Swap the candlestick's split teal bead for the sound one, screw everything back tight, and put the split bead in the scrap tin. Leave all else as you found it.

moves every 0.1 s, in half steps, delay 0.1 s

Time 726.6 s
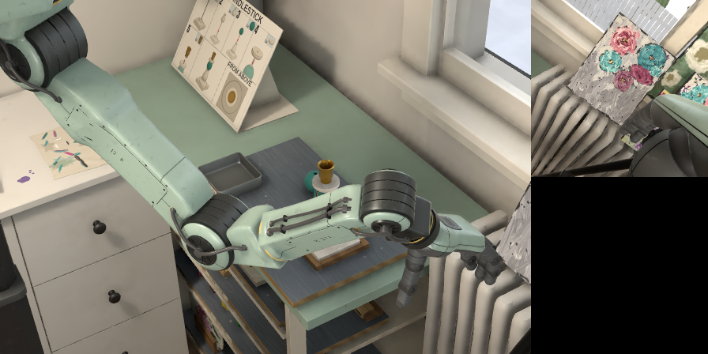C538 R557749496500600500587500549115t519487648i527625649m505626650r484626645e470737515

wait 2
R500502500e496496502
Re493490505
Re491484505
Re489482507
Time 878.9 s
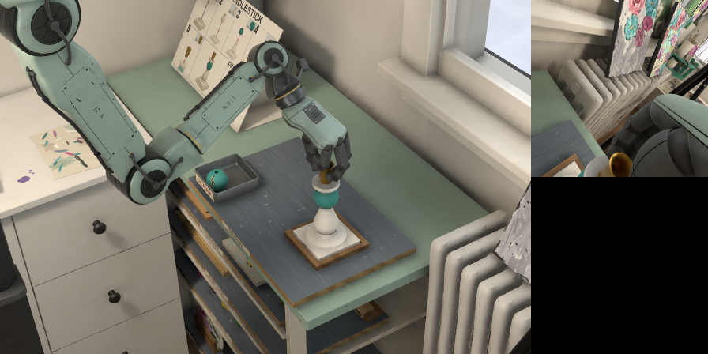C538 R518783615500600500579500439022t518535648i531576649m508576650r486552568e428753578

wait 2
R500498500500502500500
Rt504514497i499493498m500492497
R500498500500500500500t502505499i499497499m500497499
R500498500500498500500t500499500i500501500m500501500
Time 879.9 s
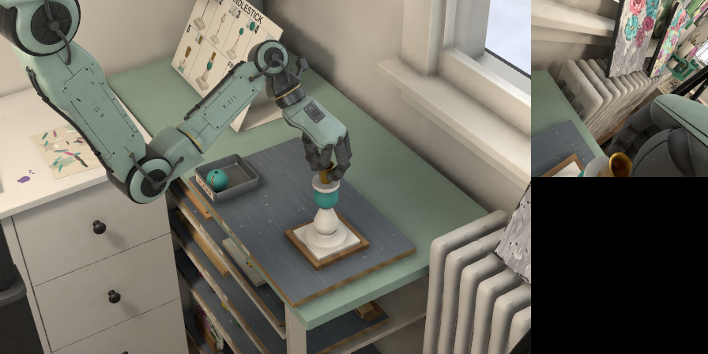C538 R518783615500600500580500439025t518533648i531578650m508578650r486552568e428753578

R500486500500492500500t501493500i500507500m500508499r500499503
R500474500500484500500t501491500i500510500m500512499r500499506
R500460500500474500500t501490500i500511500m500512499r500499506
R497450500500468500500t501490500i499511500m500510500r500499506
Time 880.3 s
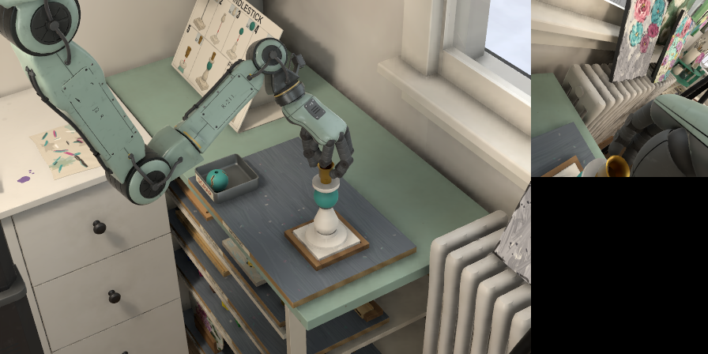C538 R518780615500600500584500446039t519527649i531584650m508585650r486551571e428753577

R485448506500464500500t500489500i499511500m501509500r501498505
R470454515502464501500t500491500i500509500m501508500r501498505
R458460523502464501500t500494500
R452464528500464500500
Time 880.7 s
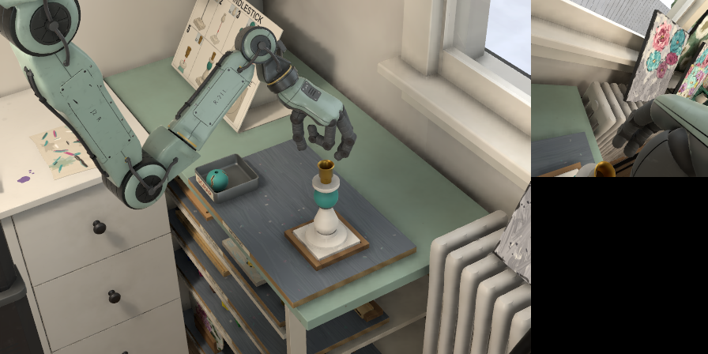C538 R514769617500600500595500470064t519514649i531598650m508598649r487549578e426754575

R449468528500464500500i500501500
R450470527500464500500
R461474523502472501500
R472482516500480503500
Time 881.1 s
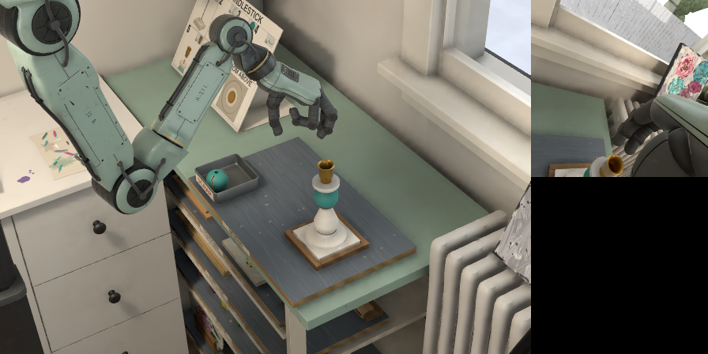C538 R504761623501600500600499497069t519512649i531600650m509600649r487549579e421756573

R485492509
hold
R500500500
R500500500500498500500
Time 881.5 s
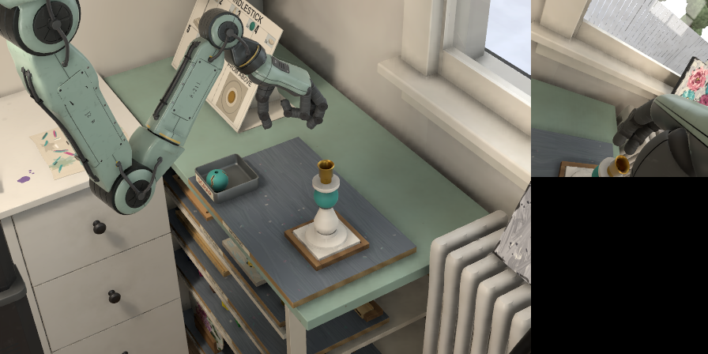C538 R500759625500600500600500506070t519512649i531600650m509600649r487549579e421756573

hold
hold
hold
hold
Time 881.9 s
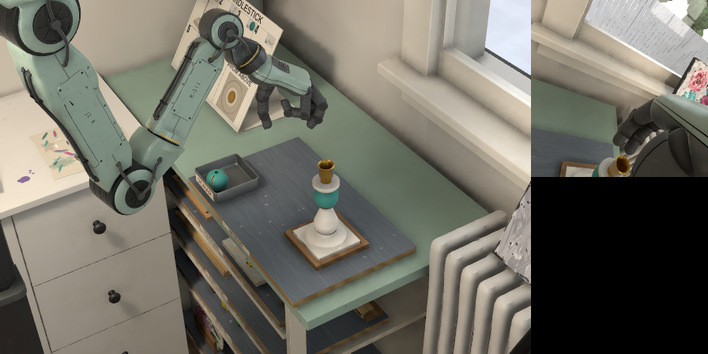C538 R500759625500600500600500507070t519512649i531600650m509600649r487549579e421756573

hold
hold
hold
hold
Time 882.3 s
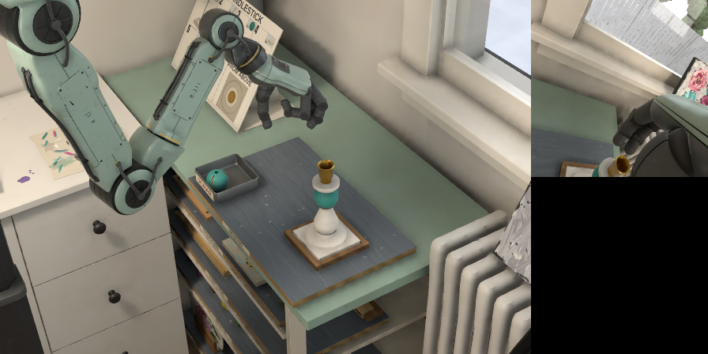C538 R500759625500600500600500507070t519512649i531600650m509600649r487549579e421756573

hold
hold
hold
hold
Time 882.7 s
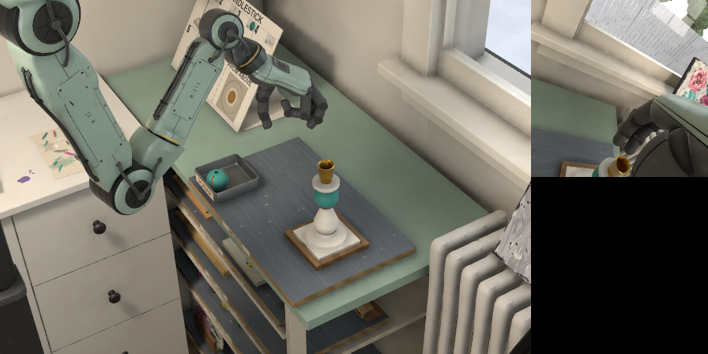C538 R500759625500600500600500507070t519512649i531600650m509600649r487549579e421756573

done
